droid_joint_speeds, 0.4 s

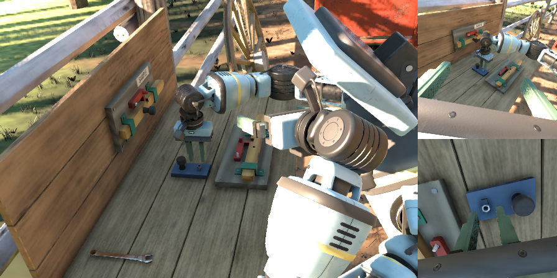R joints 114 30 -81 70 -95 95 -52, 623 -223 64, -1 1 -100, 100 1 -1, 28. L joints 110 45 -12 137 -85 86 32, 346 144 438, 57 -77 -29, -82 -56 -12, 110. Torso joints 393. Base. Camera 281 779 812, 24 -80 -54, -97 -23 -9

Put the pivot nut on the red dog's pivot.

[-0.09, 0.00, -0.04, 0.02, -0.07, -0.09, 0.02, 0.75, 0.00, 0.00, 0.00, 0.00, 0.00, 0.00, 0.00, 0.00, 0.000, 0.000, 0.000, 0.000]
